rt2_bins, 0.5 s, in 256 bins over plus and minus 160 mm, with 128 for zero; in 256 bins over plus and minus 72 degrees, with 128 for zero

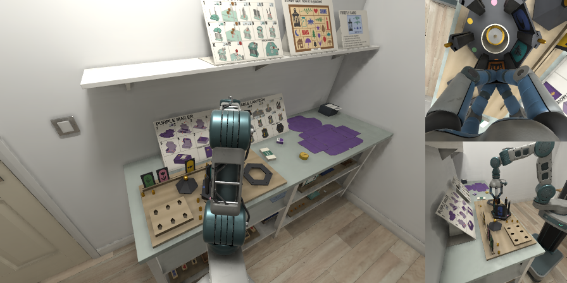R 457 -350 183, 0 0 -100, 87 -49 0, 3, tips 0 -10 158, 11 0 157, 0 12 157, -13 0 157. Base. Camera 8 107 752, 63 -52 -58, -64 -77 0

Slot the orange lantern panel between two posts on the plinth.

0 128 128 106 128 128 128 255 128 128 128 128 128 128 128 128 128 128 128 128 128 128 128
